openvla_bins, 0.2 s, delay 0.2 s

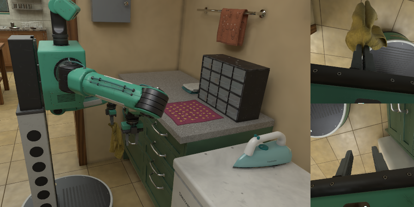R -127 211 1295, -5 93 37, 94 -8 32, 40. L -331 148 1819, -5 92 38, 39 37 -85, 4. Base. Camera 1485, 5 -92 -38

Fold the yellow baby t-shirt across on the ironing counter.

129 115 122 128 128 128 93 129 115 123 128 128 128 3 128 128 128
